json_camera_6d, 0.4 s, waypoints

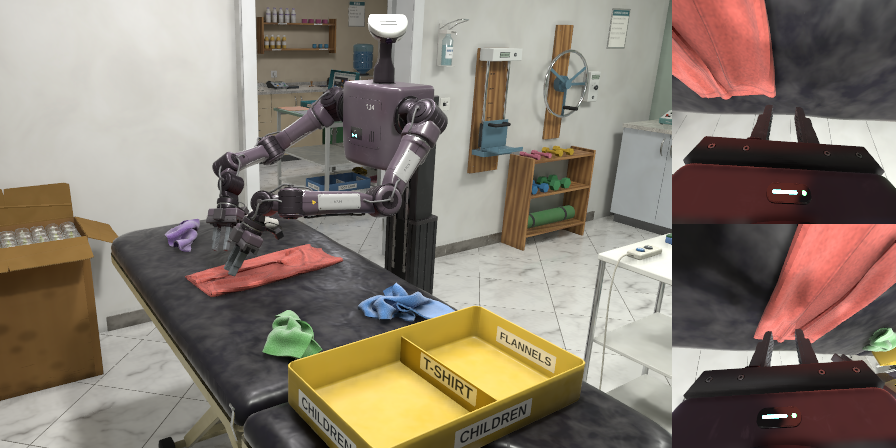R -360 71 1894, -11 96 -26, 91 -1 -41, 31. L -295 126 1702, -47 88 6, 45 29 -84, 31. Base. Camera 1576, 2 -95 -31
{"right": {"position": [-0.360, 0.071, 1.894], "rotation": [0.398, 0.281, 0.873, 0.911, -0.011, -0.412], "gripper": 0.031}, "left": {"position": [-0.295, 0.126, 1.702], "rotation": [0.763, 0.368, 0.532, 0.447, 0.294, -0.845], "gripper": 0.031}, "base": [0.000, 0.000, 0.000]}

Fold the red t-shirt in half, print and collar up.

{"right": {"position": [-0.435, 0.101, 1.849], "rotation": [0.357, 0.297, 0.886, 0.915, 0.081, -0.396], "gripper": 0.031}, "left": {"position": [-0.329, 0.144, 1.719], "rotation": [0.811, 0.485, 0.328, 0.152, 0.366, -0.918], "gripper": 0.031}, "base": [0.000, 0.000, 0.000]}
